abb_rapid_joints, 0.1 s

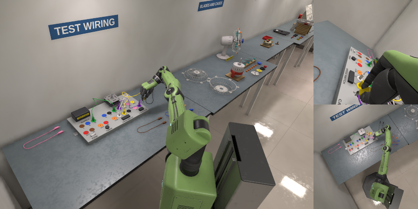R joints -36 98 20 103 74, 314 -664 134, 25 21 -95, 71 62 32, 0, tips 10 37 124, 16 56 125, 7 45 62, -10 44 55. Torso joints 469. Base. Camera 160 462 957, 5 -79 -61, -99 -12 9
MoveAbsJ [-36.4,98.2,19.6,103.3,73.7], vmax, fine, tool0;
g_MoveTo 0.0;
Set_thumb [9.6,36.8,123.6];
Set_index [16.0,56.3,125.5];
Set_middle [6.9,45.2,62.1];
Set_ring [-10.3,43.8,55.4];
Set_torso [468.7];
Set_base [0.0,0.0,0.0];

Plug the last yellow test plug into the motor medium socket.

MoveAbsJ [-39.6,97.9,19.7,108.3,84.8], vmax, fine, tool0;
Set_thumb [17.7,62.8,113.5];
Set_index [21.0,30.3,113.5];
Set_ring [-10.4,43.8,55.3];
Set_base [-0.2,0.0,0.0];
